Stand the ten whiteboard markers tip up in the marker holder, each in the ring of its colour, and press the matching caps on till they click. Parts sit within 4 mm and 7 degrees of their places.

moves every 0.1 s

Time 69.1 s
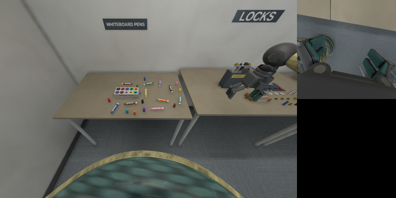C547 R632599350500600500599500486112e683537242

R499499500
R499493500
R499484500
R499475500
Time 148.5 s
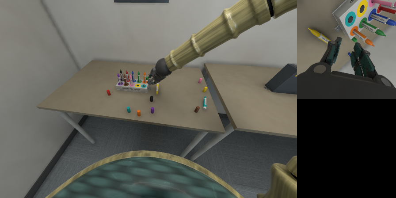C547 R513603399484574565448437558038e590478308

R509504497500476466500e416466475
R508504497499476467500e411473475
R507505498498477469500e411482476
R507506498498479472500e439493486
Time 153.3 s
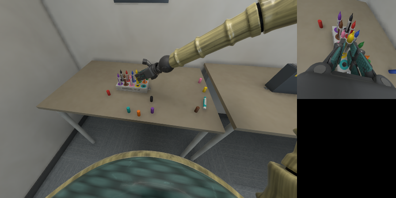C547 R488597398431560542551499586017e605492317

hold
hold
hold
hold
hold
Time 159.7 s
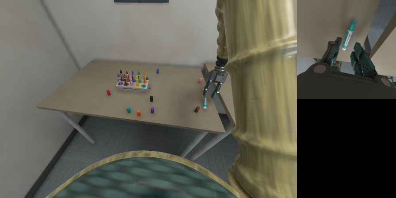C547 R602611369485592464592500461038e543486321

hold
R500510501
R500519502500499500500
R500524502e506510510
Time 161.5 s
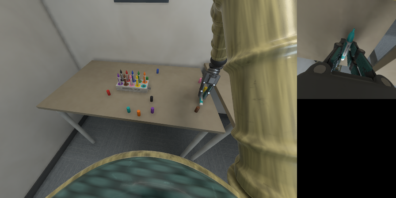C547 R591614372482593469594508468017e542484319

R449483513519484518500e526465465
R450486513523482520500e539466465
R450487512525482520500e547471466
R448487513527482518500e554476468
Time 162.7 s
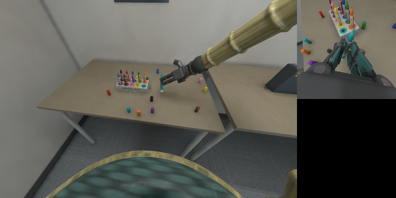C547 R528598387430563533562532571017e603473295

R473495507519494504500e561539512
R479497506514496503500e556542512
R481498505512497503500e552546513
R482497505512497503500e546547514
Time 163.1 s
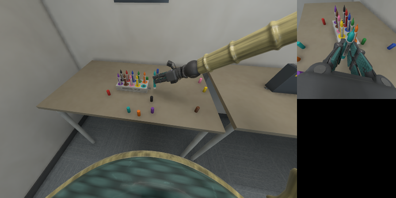C547 R517596390425552541556517581017e625490301

R483497505512497502500e532540514
R478499506512497502500e507522517
R468502510511498502500e473500523
R463505513510499501500e451486526
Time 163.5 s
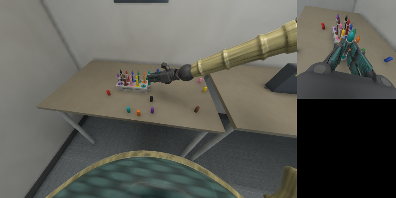C547 R507596393421542545552505585017e627499309

R471508512507499500500e457488522
R484507507e473495514
R495505503
hold
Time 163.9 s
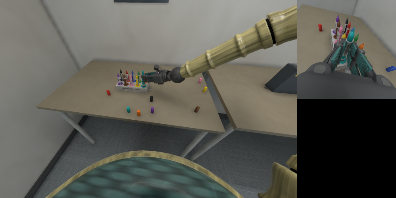C547 R498599397421539547551499586017e615496315

hold
hold
hold
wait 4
R499501501500500501500
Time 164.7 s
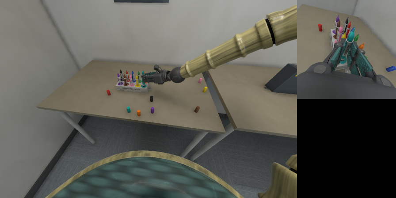C547 R499599397421539547551499586017e615496315

R499504501499501501500
R500508501
R500512500
R500516500
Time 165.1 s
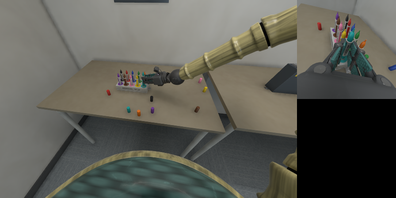C547 R499603397421539547552501586017e614497317

R500519500
R499517500
R499512500
R500506500
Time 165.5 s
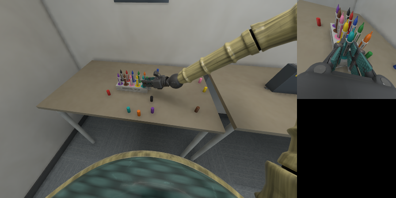C547 R498609397421539547552501586017e611500321

hold
hold
hold
R499500499500500500513
hold
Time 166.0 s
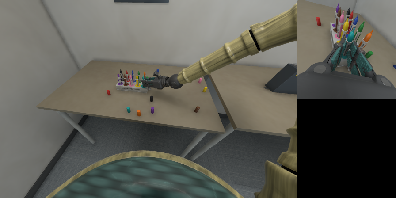C547 R498609397421539547552501586017e611500321

hold
hold
R501499500
R506494497
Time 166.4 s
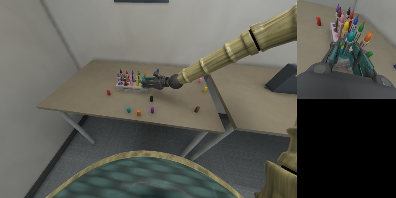C547 R498609397421539547552501586030e611500321

R511487491500500499500
R516477481498499493500
R516472471496497485511
R504476463494495478500
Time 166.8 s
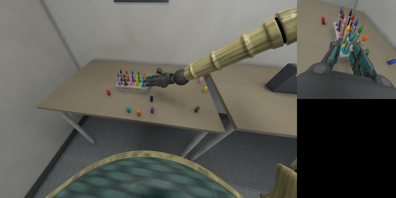C547 R505601389425548545550498587036e617492309

R491487460493495473500
R479497461492494470500e487485492
R470503460490492469500e473491508
R466509462488491470500
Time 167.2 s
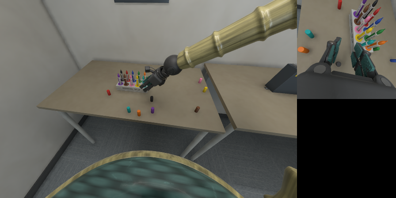C547 R498598373448579532540489591041e611483304

R462513463487490469500
R461515464486489470500
R462515464486489471500
R466517467488491477500e434506525
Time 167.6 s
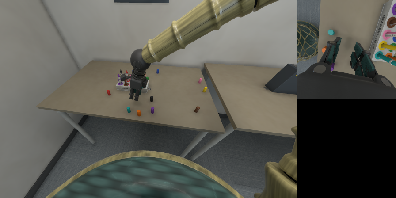C547 R483604357485598510521493597041e584481313

R469518470491493484500e445508520
R478516478494496492500
R488514486497499497500
R495509493
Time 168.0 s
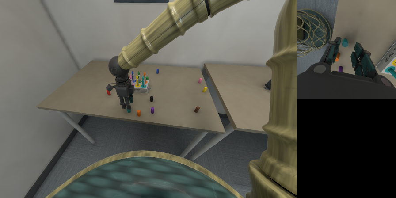C547 R473611348500600501514499599041e566483319

hold
hold
hold
R500500499
hold
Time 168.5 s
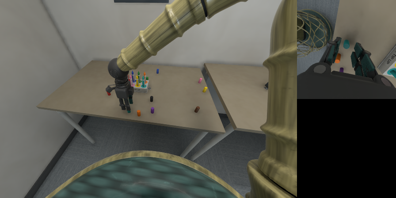C547 R473612347500600500515500599041e565483319

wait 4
R500499501
hold
hold
hold
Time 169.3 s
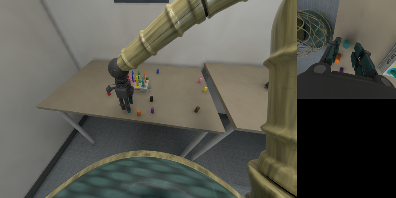C547 R473612347500600500515500599041e566483319

R500508500
R499516500
R499520500
R499518500
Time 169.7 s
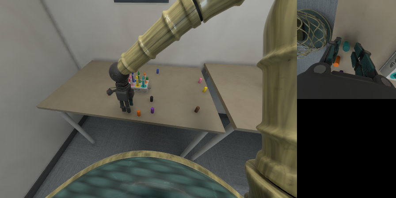C547 R472617347500600500515500599041e563485321

R500513500
R500509500501500500460
hold
hold
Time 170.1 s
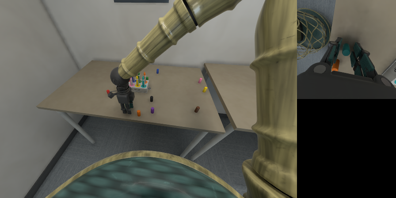C547 R472622347500600501515499599027e560486322

hold
hold
hold
R500499500
R502491503e509501501
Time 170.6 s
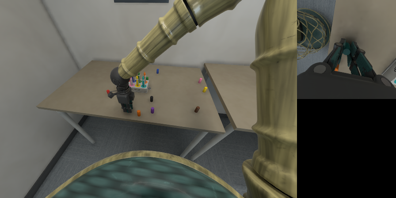C547 R472621347500600501515499599017e560486322

R504482508e516500499
R508472519e522499497
R513465530
R517461540
